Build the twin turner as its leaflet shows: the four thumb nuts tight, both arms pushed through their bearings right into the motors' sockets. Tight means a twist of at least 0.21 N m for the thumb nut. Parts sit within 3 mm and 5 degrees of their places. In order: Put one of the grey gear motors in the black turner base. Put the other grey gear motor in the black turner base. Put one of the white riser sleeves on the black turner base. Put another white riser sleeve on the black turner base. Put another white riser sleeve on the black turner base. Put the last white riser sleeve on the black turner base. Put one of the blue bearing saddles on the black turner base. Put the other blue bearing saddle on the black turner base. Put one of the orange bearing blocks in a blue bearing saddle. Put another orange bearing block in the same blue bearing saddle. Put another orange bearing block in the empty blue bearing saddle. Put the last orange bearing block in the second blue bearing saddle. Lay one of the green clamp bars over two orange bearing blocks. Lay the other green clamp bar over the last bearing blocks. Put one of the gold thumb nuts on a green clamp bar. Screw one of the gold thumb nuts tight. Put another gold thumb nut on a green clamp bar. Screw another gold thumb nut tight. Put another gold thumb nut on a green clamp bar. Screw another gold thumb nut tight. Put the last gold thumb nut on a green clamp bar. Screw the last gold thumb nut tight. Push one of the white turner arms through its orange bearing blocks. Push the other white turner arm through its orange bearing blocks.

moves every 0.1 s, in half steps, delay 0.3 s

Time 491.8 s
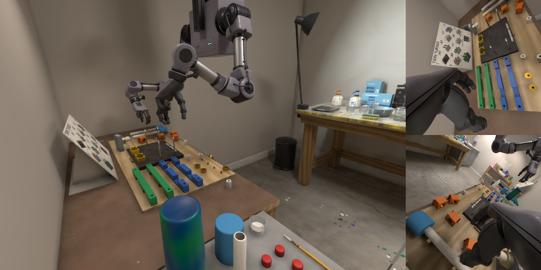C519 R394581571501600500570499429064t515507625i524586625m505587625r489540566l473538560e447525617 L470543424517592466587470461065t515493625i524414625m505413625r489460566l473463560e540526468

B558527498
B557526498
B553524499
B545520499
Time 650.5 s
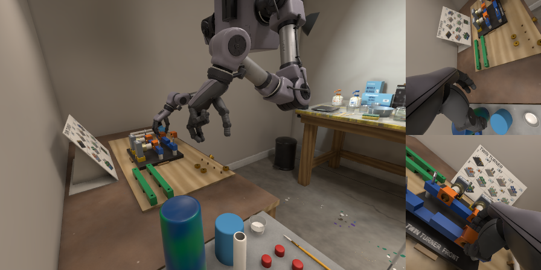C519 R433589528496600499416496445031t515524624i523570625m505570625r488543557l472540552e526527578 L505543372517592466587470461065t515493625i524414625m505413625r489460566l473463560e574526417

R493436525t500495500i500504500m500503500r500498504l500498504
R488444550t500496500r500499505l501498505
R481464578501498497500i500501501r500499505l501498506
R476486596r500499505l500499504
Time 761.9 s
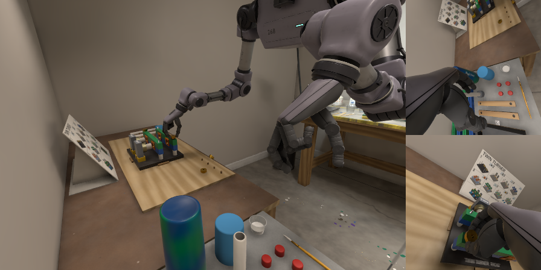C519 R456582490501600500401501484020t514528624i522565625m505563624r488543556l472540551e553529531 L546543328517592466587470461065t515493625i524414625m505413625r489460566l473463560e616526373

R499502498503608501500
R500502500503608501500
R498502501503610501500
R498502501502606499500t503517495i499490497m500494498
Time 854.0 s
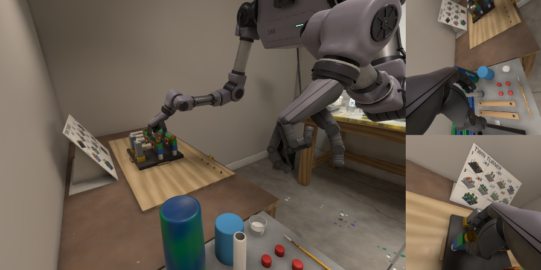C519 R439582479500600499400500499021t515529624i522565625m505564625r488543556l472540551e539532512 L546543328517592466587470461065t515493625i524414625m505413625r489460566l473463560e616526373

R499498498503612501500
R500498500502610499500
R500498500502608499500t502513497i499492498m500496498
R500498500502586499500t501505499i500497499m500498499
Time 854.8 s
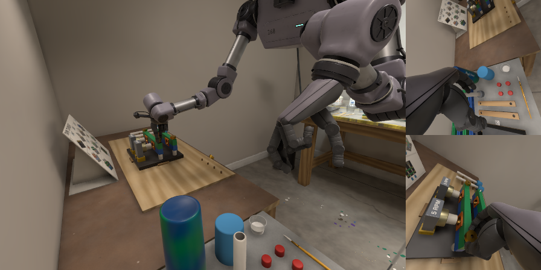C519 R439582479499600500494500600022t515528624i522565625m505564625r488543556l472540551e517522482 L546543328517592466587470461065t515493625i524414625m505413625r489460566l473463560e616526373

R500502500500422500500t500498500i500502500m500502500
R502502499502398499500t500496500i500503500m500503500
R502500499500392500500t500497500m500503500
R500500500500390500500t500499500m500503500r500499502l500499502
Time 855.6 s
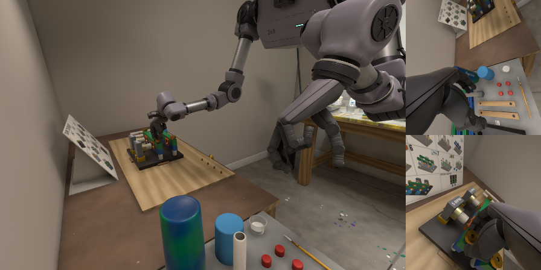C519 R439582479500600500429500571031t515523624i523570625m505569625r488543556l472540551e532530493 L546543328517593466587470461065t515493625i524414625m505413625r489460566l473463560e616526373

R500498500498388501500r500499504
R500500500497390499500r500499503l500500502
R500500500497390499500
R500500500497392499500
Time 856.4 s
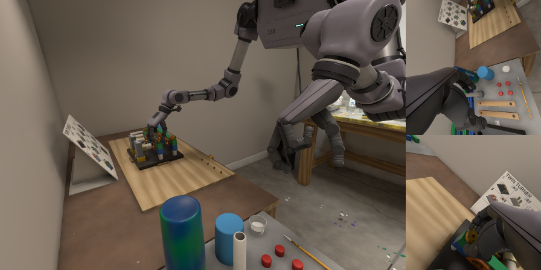C519 R439582479499600502430501428032t515523624i523570625m505570625r489540566l473538560e530527526 L546543328517593466587470461065t515493625i524414625m505413625r489460566l473463560e616526373

R499498498498388497500
R499498498501392497500
R500498500501392497500i500499500m500499500
R501496497499412496500t500504500i500495500m500495500
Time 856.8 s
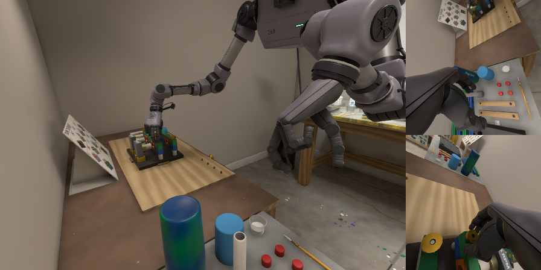C519 R439582480499600502502502400032t515523624i523570625m505570625r489540566l473538560e513519524 L546543328517592466587470461065t515493625i524414625m505413625r489460566l473463560e616526373

R502494496499440496500
R504496499503468498500t500504500i500495500m500495500
Rt500501500i500499500m500497500
R500500500502498499500t501509498i500495498m500496498r500500499l500500499
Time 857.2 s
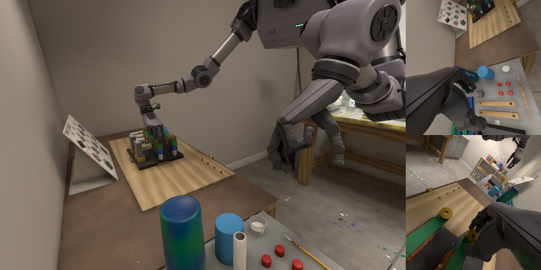C519 R439582480498600500563501422031t515523624i522570625m505570625r489540566l473538560e495509504 L546543328517592466587470461065t515493625i524414625m505413625r489460566l473463560e616526373

R500500500t502521494i499489497m500491496r500500497l500500497
Rt502522493i499488497m500491496
R500500500500504500500t502519494i499489497r500500497l500500498
R500500500500534500500r500500497l500500498
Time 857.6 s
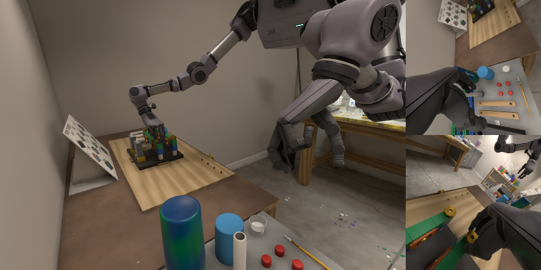C519 R439582480499600500577501436024t515526624i522566625m505565625r489540566l473538559e492505498 L546543328517592466587470461065t515493625i524414625m505413625r489460566l473463560e616526373

R500500500500574500500t502517495i499490497m500492497l500500498
R501500502500600500500m500493498r500500497l500500498
R501500502498606501500t503518495l500500498
R503500501498610501500r500501497l500501498
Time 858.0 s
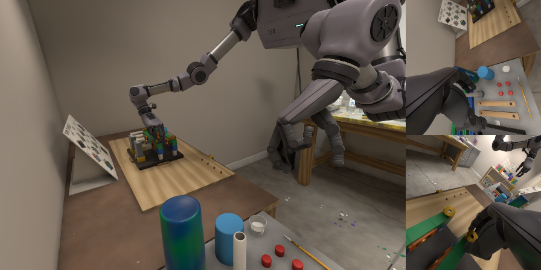C519 R439582479499600501571501430021t515528624i522565625m505563624r489540562l473538556e494508501 L546543328517592466587470461065t515493625i524414625m505413625r489460566l473463560e616526373

R502500499498612501500t503517495l500501498
R502500499497612502500t503516495i499491497m500493497r500501498l500501498
R502500499497610502500t503515496m500494498r500501499
R502500499499608503500t503514496r500501499l500501499
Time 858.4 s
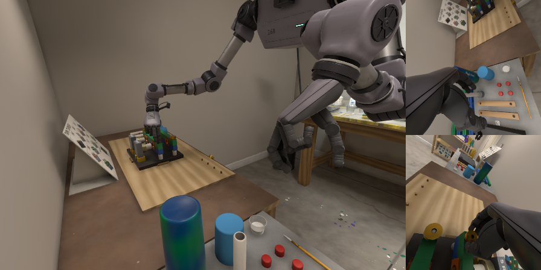C519 R439582479500600502505502400021t514528624i522565625m505564625r489540558l473538554e511519522 L546543328517593466587470461065t515493625i524414625m505413625r489460566l473463560e616526373

R502500499499610503500i499491498r500501499l500501499
R502500499499612503500r500501499
R500500500501608502500
R499500498501608502500
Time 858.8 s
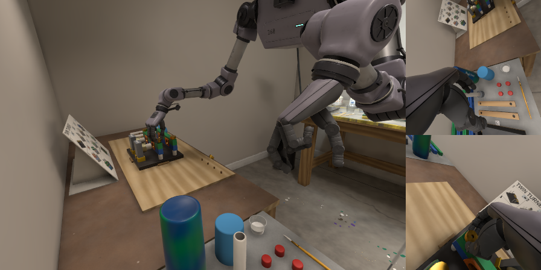C519 R439582479501600501433501426021t514528624i522565625m505564625r488542557l472539552e529526527 L546543328517593466587470461065t515493625i524414625m505413625r489460566l473463560e616526373

R499500498501612502500
R500500500503610501500
R500500500503610501500t502513497
R499500498503608501500
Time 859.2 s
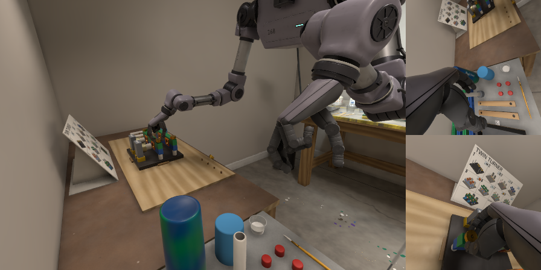C519 R439582479501600500401500487021t515528624i522566626m505564625r488543556l472540551e539532512 L546543328517592466587470461065t515493625i524414625m505413625r489460566l473463560e616526373

R499500498503608501500t502512497i499492498m500495498
R500500500502610499500
R500498500502610499500t502511497i499493498m500496498
R500498500502590499500t501505499i500497499m500498499
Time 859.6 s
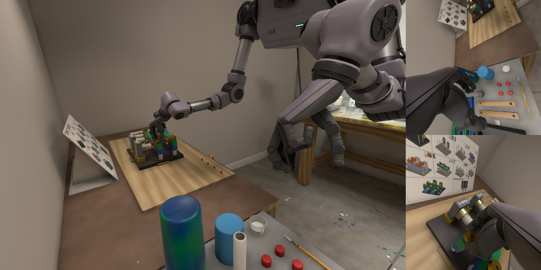C519 R439582479500600499421500562021t515528624i522565626m505564625r488543556l472540551e533530494 L546543328517592466587470461065t515493625i524414625m505413625r489460566l473463560e616526373

R500498500502562499500t499500500i500501500m500500501
R500498500502534499500t500499500m500501500
R500500500502510499500
R500502500500470500500t501499500i500501500m500501499
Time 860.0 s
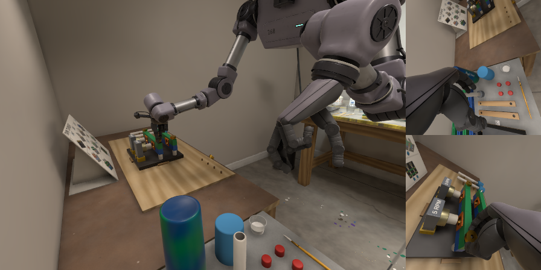C519 R439582479499600500493500600022t515528624i522565626m505564625r488543556l472540551e517522482 L546543328517592466587470461065t515493625i524414625m505413625r489460566l473463560e616526373

R500502500499424498500t501498500i500502500m500502500
R503502501499398498500t501496500i500504500m500504500
R502500499500390500500t500497500m500504500
R500498500501390502500t500499500i500503500r500499503l500499502
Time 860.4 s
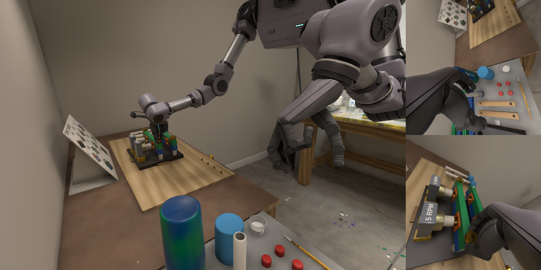C519 R439582479499600501505499600025t514526624i522566626m505565625r488543556l472540551e515521481 L546543328517592466587470461065t515493625i524414625m505413625r489460566l473463560e616526373

R500500500501388502500i500501500r500499505l501498505
R500500500499390503500r500499505l501498506
R500500500498390501500r500499506l500499505
R501498502498388501500r500499505l500500504
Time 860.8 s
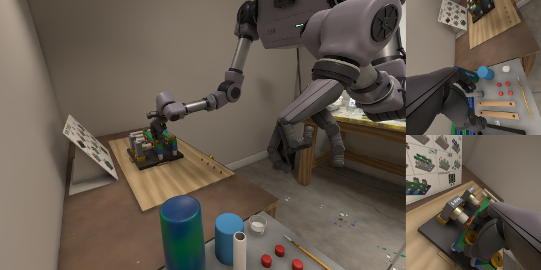C519 R439582479501600500431500573033t515523624i523571626m505570625r488543556l472540551e532530492 L546543328517593466587470461065t515493625i524414625m505413625r489460566l473463560e616526373

R500498500498388501500r500499504
R500498500497392499500
R500498500499390498500
R499498503499390498500
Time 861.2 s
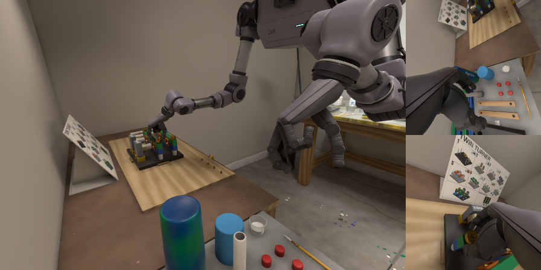C519 R439582479500600501400500501033t515523624i523571626m505570625r489541564l473538558e539532510 L546543328517593466587470461065t515493625i524414625m505413625r489460566l473463560e616526373

R500498500497390499500
R500498500497392499500
R498498501499390498500
R498498501498390497500
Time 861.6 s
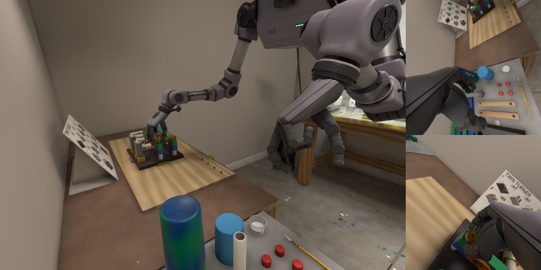C519 R439582479500600502429501430033t515523624i523571626m505570625r489540566l473538559e530527526 L546543328517593466587470461065t515493625i524414625m505413625r489460566l473463560e616526373

R497496499498390497500
R497498499501392497500
R499498498501392497500t500501500i500497499
R502496496501410497500t500504500i499494499m500496500
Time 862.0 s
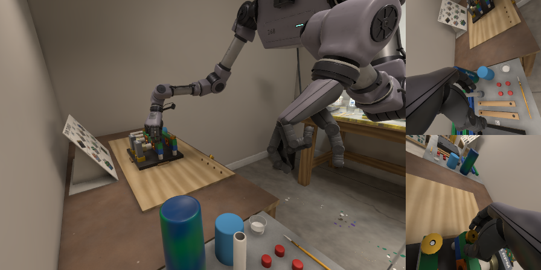C519 R439582480498600501500501400033t515523624i523571626m505570625r489540566l473538559e513519524 L546543328517592466587470461065t515493625i524414625m505413625r489460566l473463560e616526373

R502494496501438497500t500505500
R503498501502466496500t500505500i500496500m500496500
Rt500503500i500501500
Rt501513496i500494498m500495498r500500499l500500499
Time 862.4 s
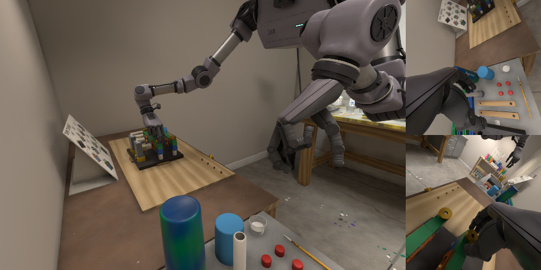C519 R439582480498600500567501425030t515524624i522568625m505570625r489540566l473538559e496510504 L546543328517592466587470461065t515493625i524414625m505413625r489460566l473463560e616526373

Rt502524492i499488497m500490496r500500497l500500497
Ri499488497m500490496
R501500497500528500500t503521493i499490497r500500497l500500498
R499500498501568502500t503520494m500492497r500500497l500500498
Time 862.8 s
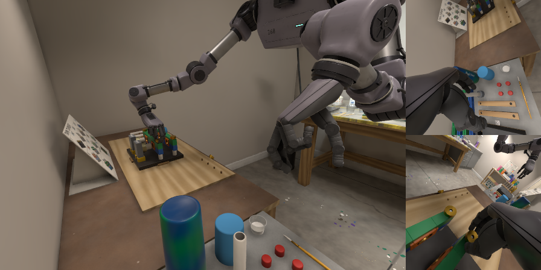C519 R439582480500600500577500436025t515527625i522567625m505567625r489540566l473538559e492505498 L546543328517592466587470461065t515493625i524414625m505413625r489460566l473463560e616526373

R502500499501594502500t503521493i499489497l500500498
R502500499498602501500t503523492m500492497r500500497l500500498
R502500499496606501500t503522492l500501498
R502500499497610502500t503521493m500493497r500501497l500501498
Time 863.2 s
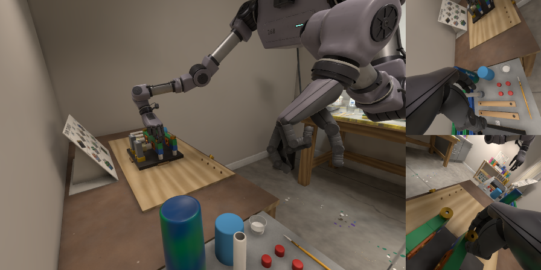C519 R439582480499600501560501420021t515529624i522566625m505564624r489540561l473538556e497511506 L546543328517593466587470461065t515493625i524414625m505413625r489460566l473463560e616526373

R502500499498610501500t503520494i499490497l500501498
R502500499498610501500t503519494r500501498l500501498
R499500498499610503500t504518494i499491497m500493498r500501499
R499500498499610503500t504517495m500494498r500501499l500501499
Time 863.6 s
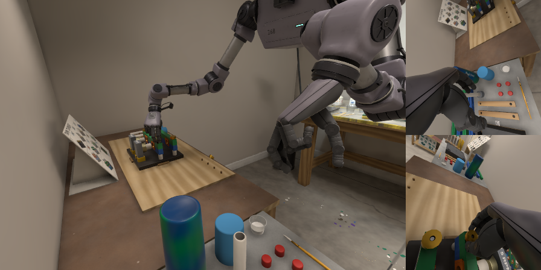C519 R439582480500600502489502401021t514529624i522565625m505565624r488541558l473539553e515520525 L546543328517593466587470461065t515493625i524414625m505413625r489460566l473463560e616526373

R499498498499610503500r500501499
R499498498502610503500
R499500498502612503500t503518494i499490497m500493497
R499500498501610502500
